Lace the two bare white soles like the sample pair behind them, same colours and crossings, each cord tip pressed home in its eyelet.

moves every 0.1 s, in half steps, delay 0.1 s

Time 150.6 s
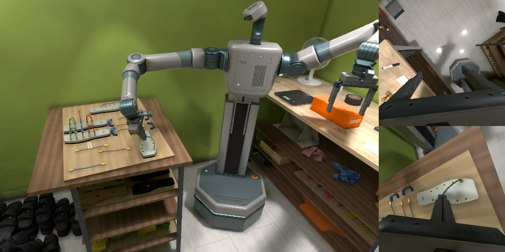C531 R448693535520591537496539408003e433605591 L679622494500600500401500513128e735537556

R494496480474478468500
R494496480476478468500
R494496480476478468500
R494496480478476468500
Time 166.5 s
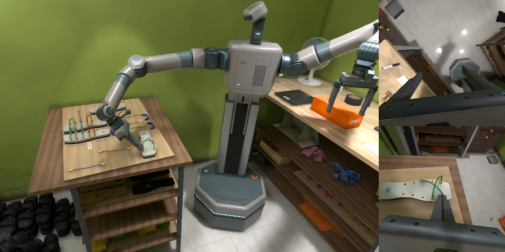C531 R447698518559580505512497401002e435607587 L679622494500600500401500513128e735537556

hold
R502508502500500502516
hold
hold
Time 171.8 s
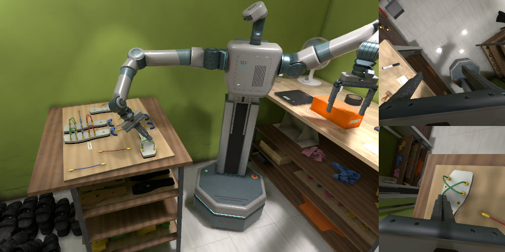C531 R456696538559581506428556459003e431603608 L679622494500600500401500513128e735538556

hold
hold
R502486498494500502500
R504478496488502504500
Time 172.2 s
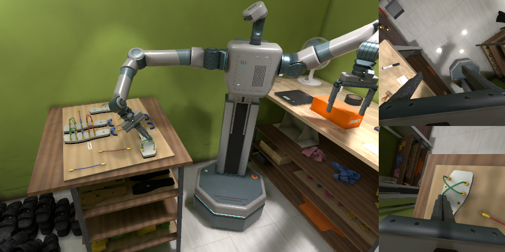C531 R456696538558581506428555459003e431602609 L679622494500600500401500513128e735538556

R508478492480504508500
R510484490472506510500
R512488486464508512500
R512492484460508514500
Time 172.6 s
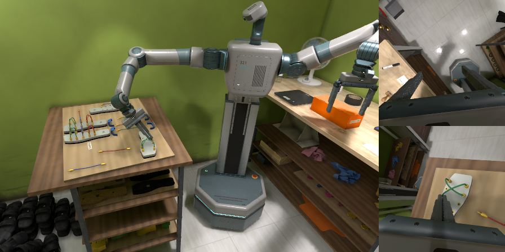C531 R457694536554584495424546454003e431602619 L679622494500600500401500513128e735538556

R512496484458510516500
R512496484458510516500
R512496484460508516500e514510570
R512496486464506514500e512512560
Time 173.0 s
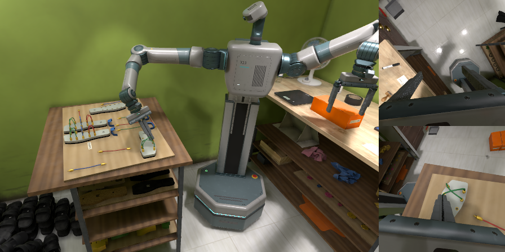C531 R459693533545584471418526449003e433603633 L679622494500600500401500513128e735538556

R512498486472506512500e508506540
R510500488478506510500e506502526
hold
hold
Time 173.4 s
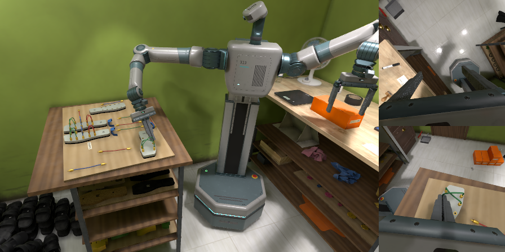C531 R461693531538581456415512449003e434604639 L679622494500600500401500513128e735538556

R502498502498500500500
hold
R502498502
hold
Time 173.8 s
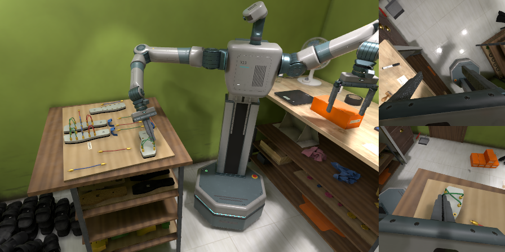C531 R461693531537581454415511449003e434604639 L679622494500600500401500513128e735538556

hold
R502502502
R502508502
R502512502
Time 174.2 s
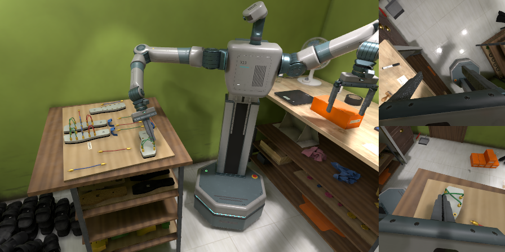C531 R461694531537581454415511449003e434604639 L679622494500600500401500513128e735538556

R502514502498500502500
R502518504492500504500
R504524506486500506500
R502534506486500506500
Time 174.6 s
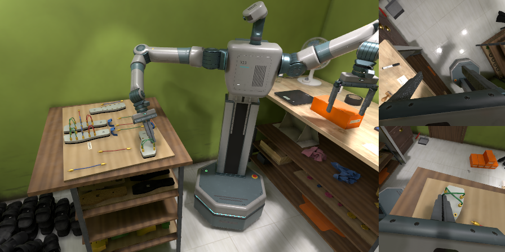C531 R461697531536579451415507449003e434604639 L679622494500600500401500513128e735538556

R502540506
R500538504
R500530504e494494478
R500520504
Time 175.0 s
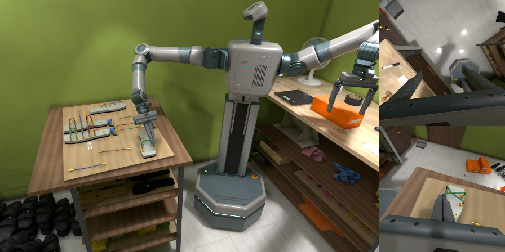C531 R461698531535576446414503448003e434604640 L680622494500600500401500513128e735538556

R500508504
R500506504
hold
hold
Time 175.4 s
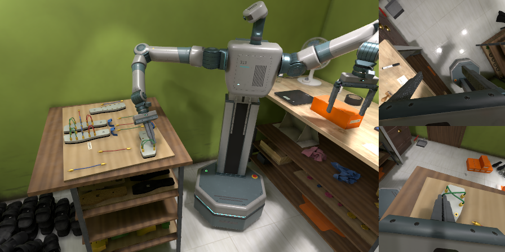C531 R461698531535578448415504448003e434603640 L680622494500600500401500513128e735538556

hold
hold
R500508502502500500516
hold
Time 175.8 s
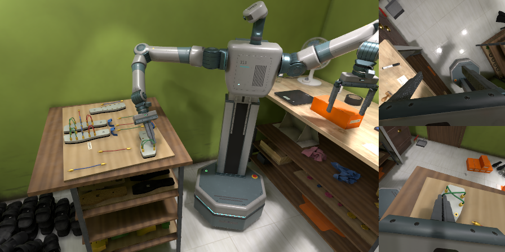C531 R461699531535578448414504448014e434603639 L680622494500600500401500513128e735537556

R500504500502500500500
hold
R500492504
R492478512
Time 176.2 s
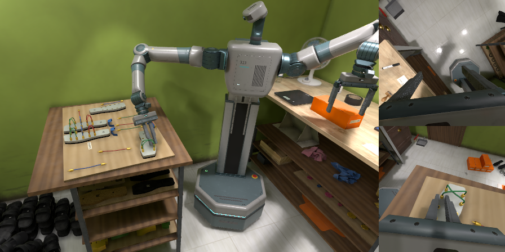C531 R461699531535578448414504448019e434603639 L679622494500600500401500513128e735537556

R478460518500500502500
R458444512498496510500
R442442500496492520500
R440452484496488530500
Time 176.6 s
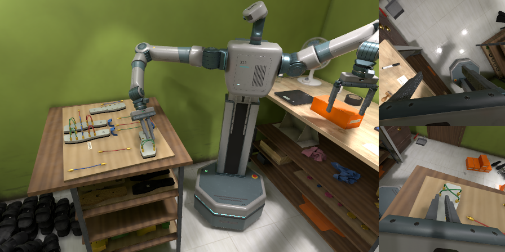C531 R455691533532579448415499447019e436602645 L679622494500600500401500513128e735537556

R444466476496484536500
R452478470496482540500
R452484468496482542500
R454486470498482542500
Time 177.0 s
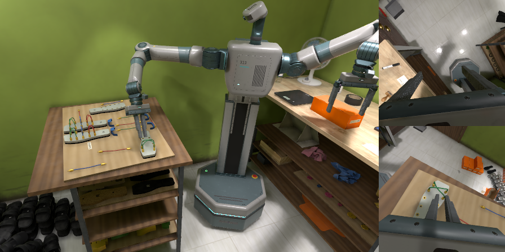C531 R445687528519584449424480438019e435601642 L679622494500600500401500513128e735537556

R454488470498482542500
R454492470500482542500
R454494470500482542500
R454494468502482542500
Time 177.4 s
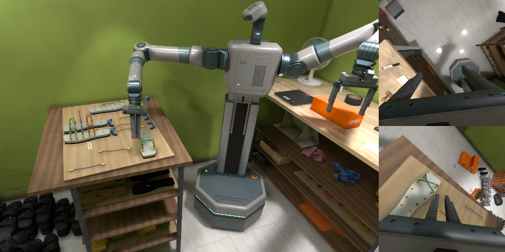C531 R437686522503587450439462431019e434600637 L679622494500600500401500513128e735537556

R452494468502482542500
R452494468504480542500
R452496470504480540500
R454496470506480540500
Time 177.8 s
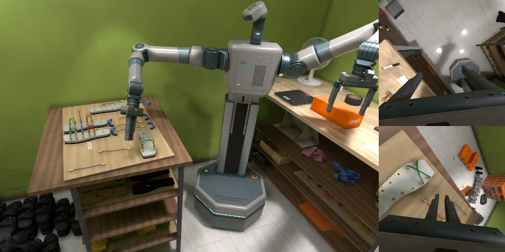C531 R428685516487586451459451423019e432600630 L679622494500600500401500513128e735537556

R454496470506482540500
R454496468508482542500
R454496468510482542500
R454498468510482542500
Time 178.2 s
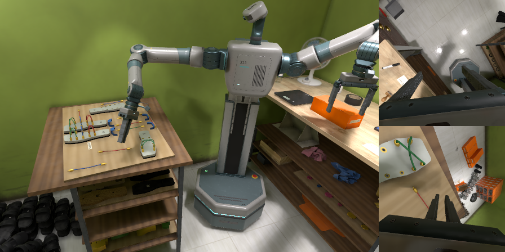C531 R420685511472584453481447417019e431601623 L679622494500600500401500513128e735537556

R452498470512484540500
R452500470512484540500
R454500470512484540500
R454502470514484540500
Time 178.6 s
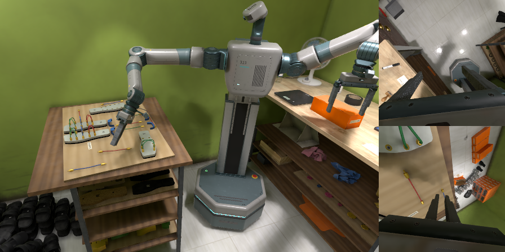C531 R411685505457578456502452413019e431602614 L679622494500600500401500513128e735537556

R454504470516484540500
R454506470516484540500e502508438
R454508470516484540500e504504438
R454508470518486540500e506506436
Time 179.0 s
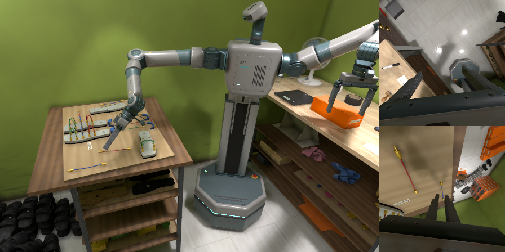C531 R403687499443571458521463409019e431603605 L679622494500600500401500513128e735538556

R454508470520488540500
R456512470520488540500
R456514470520488538500
R456520470520488538500
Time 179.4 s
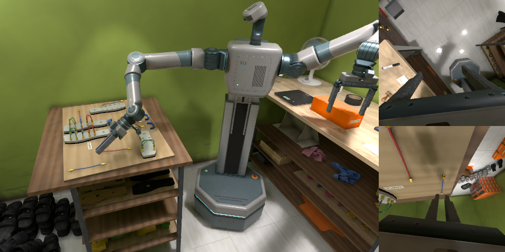C531 R394690494431561461535482408019e433606593 L679622494500600500401500513128e735538556

R454522470520490536500
R454528470516492528500
R456530472512496520500
R470520480
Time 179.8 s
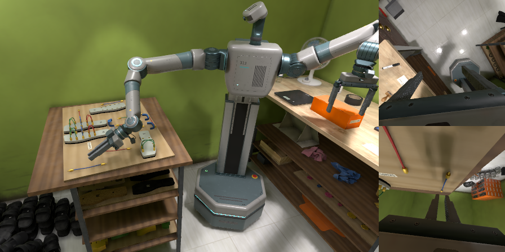C531 R386695488422551463542498409019e436610582 L679622494500600500401500513128e735538556

hold
hold
R500498502
hold
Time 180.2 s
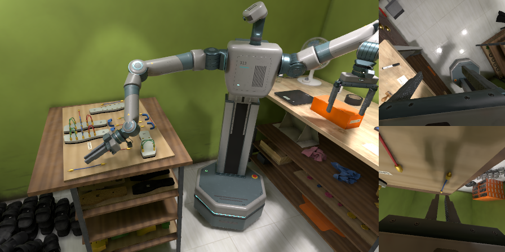C531 R384696487421550464542500409019e437611580 L679622494500600500401500513128e735538557

hold
hold
R502496502
R490504496500502502500
R468520486500506502500
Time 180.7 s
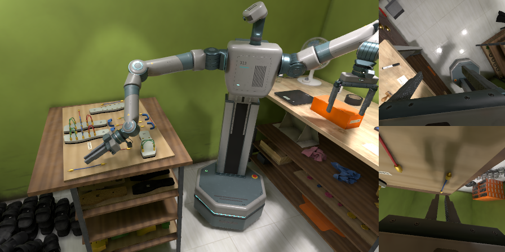C531 R383696486421550464542500409019e437612579 L679622494500600500401500513128e735538556

R450534478500508500500
R442538474
R446530478500504500500
R458520484
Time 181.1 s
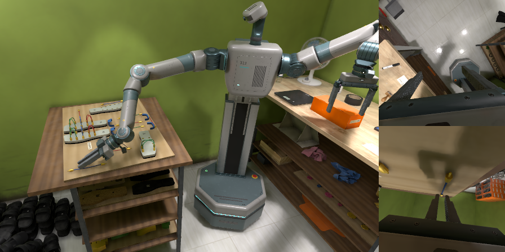C531 R374703482420550467538500408019e441617571 L679622493500600500401500513128e735538556

R476510492
R490504496
R498500500
hold
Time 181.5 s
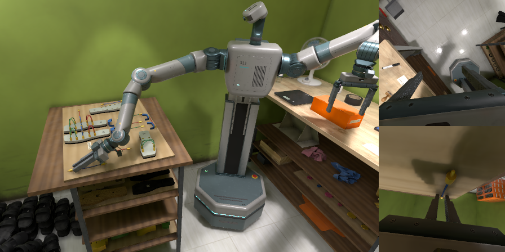C531 R371705481420550467538500407019e443619568 L679622494500600500401500513128e735538557

hold
R502498502500500500481
hold
hold
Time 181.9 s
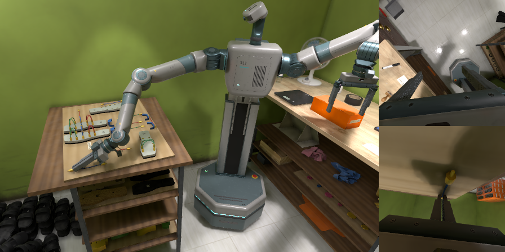C531 R371705481420550467538500407003e443619568 L679622494500600500401500513128e735538557

hold
hold
hold
R502474502500500498500
R502448504502500494500
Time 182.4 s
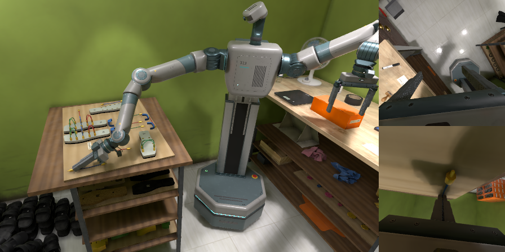C531 R371705481420550467538500407003e442619569 L679622494500600500401500513128e735538557

R502422506506500482500
R506412508512500472500e480426528
R512408512514498464500
R518410514512496458500
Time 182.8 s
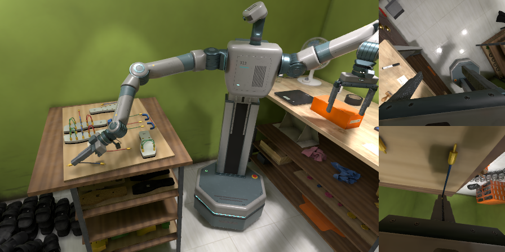C531 R371692482426560470538500407003e438607575 L679621494500600500401500513128e735537556

R526420518506492456500
R528426522502488456500
R532434526498484456500
R534442528496482456500
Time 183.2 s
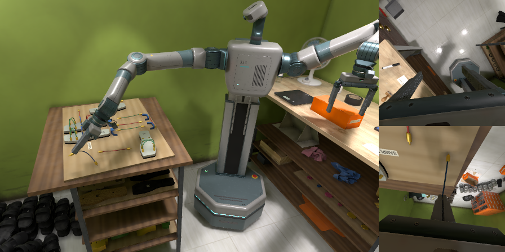C531 R375679485446578470542494409003e435599585 L679622494500600500401500513128e735537556

R540450532494484456500
R544456534496484456500
R548462536500486456500
R550470540502486456500
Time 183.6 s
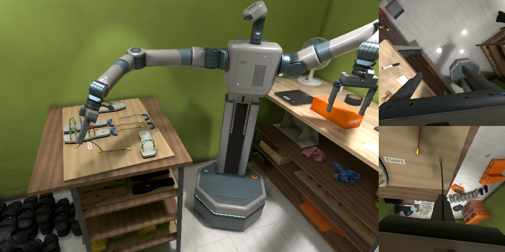C531 R382671490471588463547479414003e433597594 L679622494500600500401500513128e735537556

R554476542506488456500
R556482542508490456500
R560486542510490456500
R564492546512492456500
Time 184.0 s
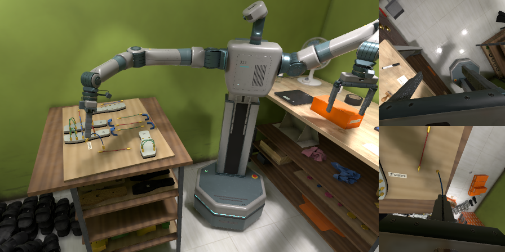C531 R390667497498594465546470416003e432597595 L679622494500600500401500513128e735537556

R578494556508490458500
R592496568500490460500
R604498580492490464500
R610496586488490464500
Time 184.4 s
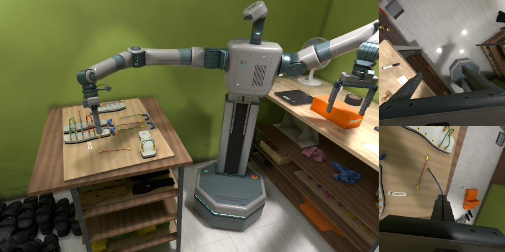C531 R404667507523592469542461418003e431598604 L679622493500600500401500513128e735537556

R614498588488490464500
R616498586490490462500
R618500586492490462500e508512592
R616504584496490464500e510514582
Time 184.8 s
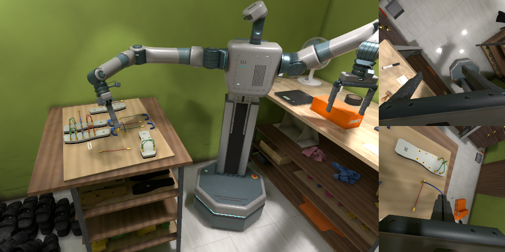C531 R423667521543583464537447423003e431600623 L679622494500600500401500513128e735537556

R606524578498492468500e510516568 Le500506500
R590546566500494474500
R560550544500496484500
R532542524
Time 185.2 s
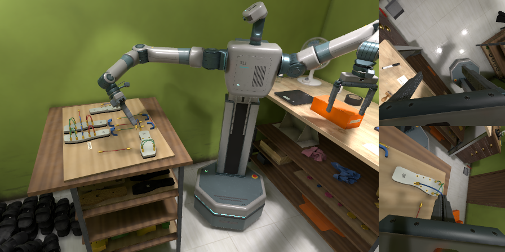C531 R441672534559573465530440426003e433602634 L679621494500600500401500513128e735538556

R510530508
R504522504
R502518502
R502516502502500500500
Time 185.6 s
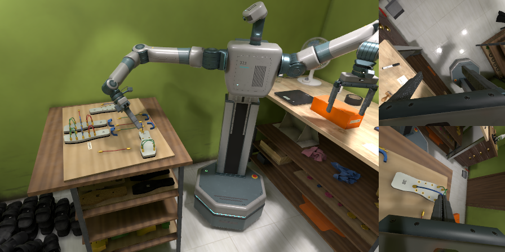C531 R443677535561572466530440426003e433602633 L679622494500600500401500513128e735538556

R502516502504500500500
R502516500508500502500
R502514498520500502500
R502512496534500504500
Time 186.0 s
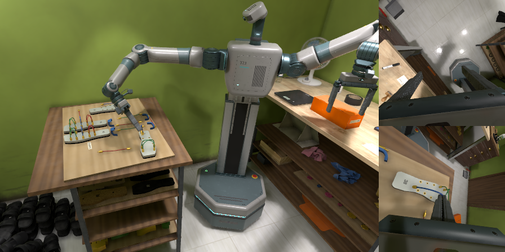C531 R443681535561573468530442424003e432602630 L679622494500600500401500513128e735538556

R502512496542500506500
R502514496546500506500
R502514496546500506500
R502512496546500506500e496498404
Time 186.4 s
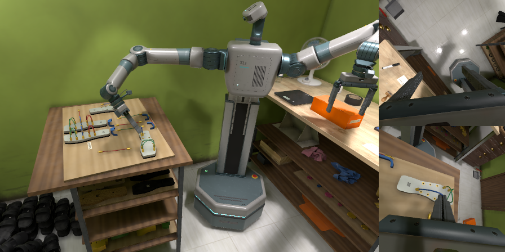C531 R443684534559580487531463412003e431602617 L679622494500600500401500513128e735538556

R502512496546500506500e500494400
R502512496544500506500
R502516498538500504500
R504522498530498504500
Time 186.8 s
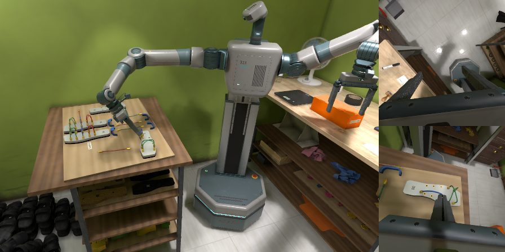C531 R443686533556582510531490406003e432601601 L679622494500600500401500513128e735538556

R502532500518498502500
R502538502
R502528504
R502514504
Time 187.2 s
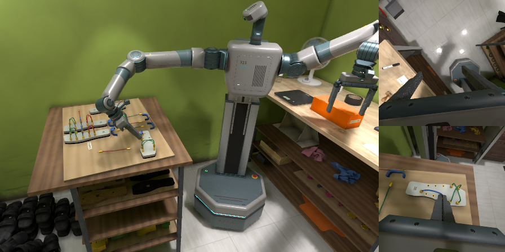C531 R443692533556581519532500405003e433603594 L679622494500600500401500513128e735538556

R502502502
hold
hold
R500502496
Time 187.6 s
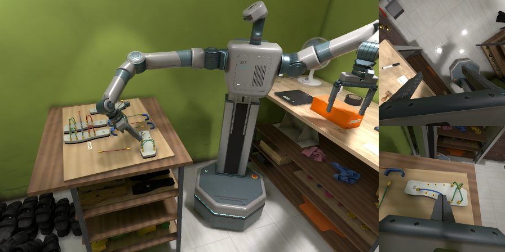C531 R443693533556581519532500405003e433604594 L679622494500600500401500513128e735538556

R500508494
R500512496
R502516500498500502500
R502520502494500508500
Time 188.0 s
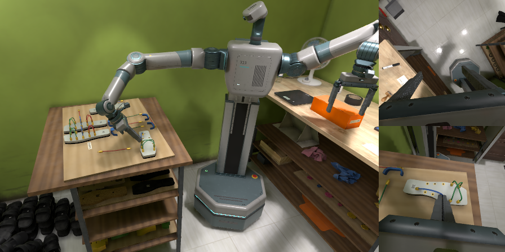C531 R443695532556581519532500405003e433604592 L679622494500600500401500513128e735538556

R504524504488500512500
R504532504490502512500
R502540504
R500536504
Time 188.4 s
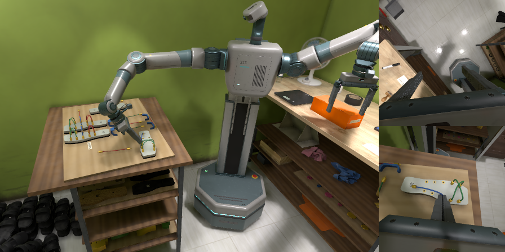C531 R443698532552584514532497405003e432604595 L680622494500600500401500513128e735538556

hold
R500522502
R500510504
R500508504498500506500
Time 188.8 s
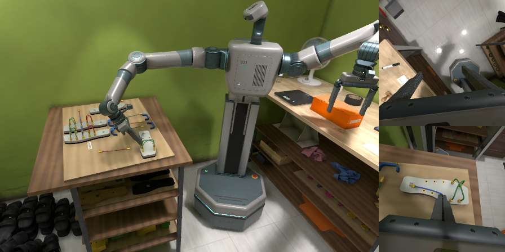C531 R443698532552584515532497405003e433605595 L680622494500600500401500513128e735538556

hold
hold
R502508502
hold
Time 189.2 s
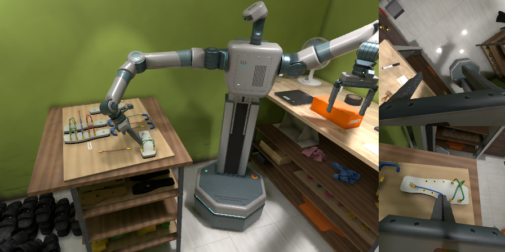C531 R443698532551585514532496405003e432604596 L680622494500600500401500513128e735538556

R502508502500500502515
hold
hold
hold
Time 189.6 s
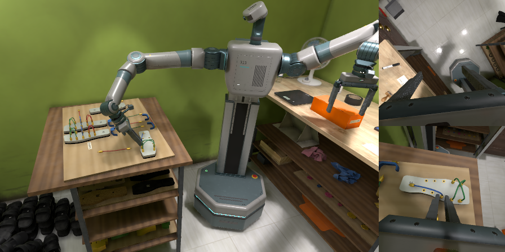C531 R443700532550585514532497405018e432605596 L679622493500600500401500513128e735538556

R500492502
R490476500
R478458496
R474452494510506502500
